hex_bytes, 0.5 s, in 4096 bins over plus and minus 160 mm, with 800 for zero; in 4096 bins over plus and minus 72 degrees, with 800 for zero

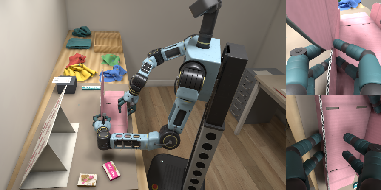R -44 793 985, -34 94 -2, -94 -34 -9, 35, tips 19 -27 132, 19 25 131, -19 25 131, -19 -27 131. L -169 809 918, -22 22 95, 97 16 19, 0, tips 19 6 126, 19 -7 128, -19 -3 126, -19 10 128. Base. Camera 1669, 5 57 82, 100 -8 0

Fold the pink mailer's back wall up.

80997A96D93580A803B157FF8067F480080080080080080080080F7FE800800800800800800FFF800800800800800800800800800800800800800800800
